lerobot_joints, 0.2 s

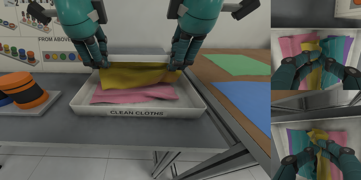R joints 85 53 -67 128 62 -94 -85, 432 -104 97, 35 -2 -94, -93 6 -35, 0, tips 0 0 144, 12 10 147, -12 16 144. L joints 94 54 -78 127 -116 83 92, 433 90 90, 34 -2 -94, 94 -7 35, 0, tips 0 14 143, 12 1 143, -12 4 144. Torso joints 447. Base. Head 0 40. Camera 190 0 198, 77 0 -64, 0 -100 0
{"right_j1.pos": 85.4, "right_j2.pos": 52.5, "right_j3.pos": -66.8, "right_j4.pos": 128.0, "right_j5.pos": 61.7, "right_j6.pos": -94.3, "right_j7.pos": -84.6, "right_grip.pos": 0, "right_thumb_x.pos": 0.0, "right_thumb_y.pos": -0.2, "right_thumb_z.pos": 144.0, "right_index_x.pos": 11.5, "right_index_y.pos": 10.0, "right_index_z.pos": 146.9, "right_middle_x.pos": -11.5, "right_middle_y.pos": 16.5, "right_middle_z.pos": 144.5, "left_j1.pos": 94.2, "left_j2.pos": 54.2, "left_j3.pos": -78.0, "left_j4.pos": 127.3, "left_j5.pos": -116.2, "left_j6.pos": 83.3, "left_j7.pos": 92.2, "left_grip.pos": 0, "left_thumb_x.pos": 0.0, "left_thumb_y.pos": 13.6, "left_thumb_z.pos": 142.6, "left_index_x.pos": 11.5, "left_index_y.pos": 0.7, "left_index_z.pos": 142.9, "left_middle_x.pos": -11.5, "left_middle_y.pos": 4.1, "left_middle_z.pos": 144.2, "t1.pos": 447.2, "forward.pos": 0.0, "left.pos": 0.0, "turn_left.pos": 0.0, "pan.pos": 0.1, "tilt.pos": 40.1}

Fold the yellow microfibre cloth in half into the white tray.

{"right_j1.pos": 84.9, "right_j2.pos": 52.7, "right_j3.pos": -66.8, "right_j4.pos": 128.5, "right_j5.pos": 61.6, "right_j6.pos": -93.8, "right_j7.pos": -84.7, "right_grip.pos": 0, "right_thumb_x.pos": 0.0, "right_thumb_y.pos": 11.5, "right_thumb_z.pos": 137.7, "right_index_x.pos": 11.5, "right_index_y.pos": -2.8, "right_index_z.pos": 141.2, "right_middle_x.pos": -11.5, "right_middle_y.pos": 12.8, "right_middle_z.pos": 143.3, "left_j1.pos": 94.2, "left_j2.pos": 54.1, "left_j3.pos": -78.8, "left_j4.pos": 128.0, "left_j5.pos": -116.8, "left_j6.pos": 83.3, "left_j7.pos": 93.5, "left_grip.pos": 0, "left_thumb_x.pos": 0.0, "left_thumb_y.pos": 7.6, "left_thumb_z.pos": 139.5, "left_index_x.pos": 11.5, "left_index_y.pos": 3.3, "left_index_z.pos": 141.5, "left_middle_x.pos": -11.5, "left_middle_y.pos": 10.9, "left_middle_z.pos": 140.5, "t1.pos": 446.6, "forward.pos": 0.0, "left.pos": -0.1, "turn_left.pos": 0.0, "pan.pos": 0.1, "tilt.pos": 40.1}
